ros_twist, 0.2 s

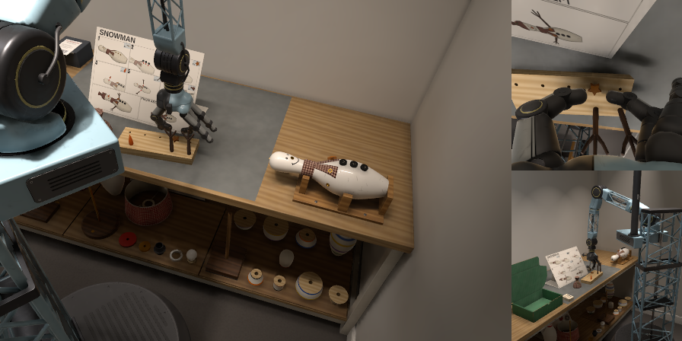R 510 325 66, 0 0 -100, 69 -72 0, 30, tips 0 -28 158, 30 124 157, 0 26 160, -30 124 157. Base. Camera 23 -619 961, 48 51 -71, 79 -61 10

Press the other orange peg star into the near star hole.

twist: {linear: {x: -0.002, y: 0.003, z: -0.008}, angular: {x: 0.00, y: 0.00, z: 0.00}}
gripper: {position: 0.031}
thumb: {thumb_x: 0.000, thumb_y: 0.000, thumb_z: 0.000}
index: {index_x: 0.000, index_y: 0.000, index_z: 0.000}
middle: {middle_x: 0.000, middle_y: 0.000, middle_z: 0.000}
ring: {ring_x: 0.000, ring_y: 0.000, ring_z: 0.000}
cmd_vel: {linear: {x: 0.000, y: 0.000}, angular: {z: 0.00}}
